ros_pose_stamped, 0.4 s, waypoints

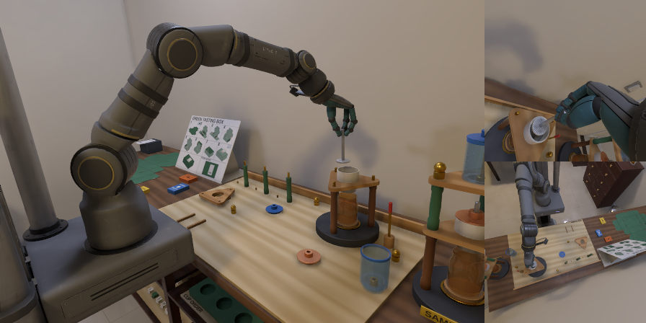R 620 -180 307, 8 -5 -100, 88 -47 10, 1, tips 13 32 104, 18 44 105, 3 46 105. Base. Camera -94 -618 492, 60 74 -30, 76 -65 -8
pose: {position: {x: 0.6205, y: -0.1799, z: 0.3069}, orientation: {x: 0.856, y: 0.514, z: 0.024, w: 0.042}}
gripper: {position: 0.0006}
thumb: {thumb_x: 0.0130, thumb_y: 0.0321, thumb_z: 0.1041}
index: {index_x: 0.0181, index_y: 0.0443, index_z: 0.1050}
middle: {middle_x: 0.0035, middle_y: 0.0463, middle_z: 0.1048}
base: {forward: 0.0000, left: 0.0000, turn_left: 0.000}

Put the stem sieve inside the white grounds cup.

pose: {position: {x: 0.6223, y: -0.1979, z: 0.2998}, orientation: {x: 0.858, y: 0.512, z: 0.023, w: 0.044}}
gripper: {position: 0.0000}
thumb: {thumb_x: 0.0130, thumb_y: 0.0350, thumb_z: 0.1030}
index: {index_x: 0.0179, index_y: 0.0432, index_z: 0.1047}
middle: {middle_x: 0.0036, middle_y: 0.0447, middle_z: 0.1040}
base: {forward: 0.0004, left: 0.0008, turn_left: 0.001}
